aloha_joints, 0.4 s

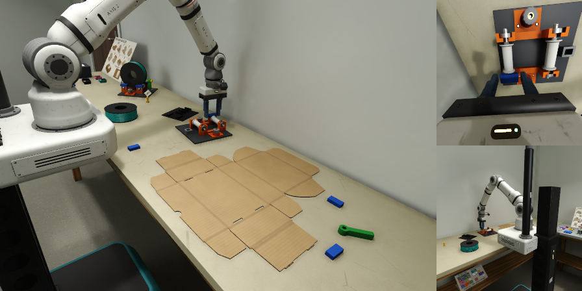R joints -4 48 97 0 35 100, 625 42 877, 0 0 -100, -100 10 0, 49. Torso joints 571. Base. Camera -55 -822 1294, 57 68 -46, 78 -62 5
[-0.073, 0.837, 1.691, 0.004, 0.612, 1.740, 0.45, 0.571, 0.000, 0.000, 0.000]

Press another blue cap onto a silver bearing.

[-0.069, 0.793, 1.705, 0.004, 0.640, 1.746, 0.48, 0.571, 0.000, 0.000, 0.000]
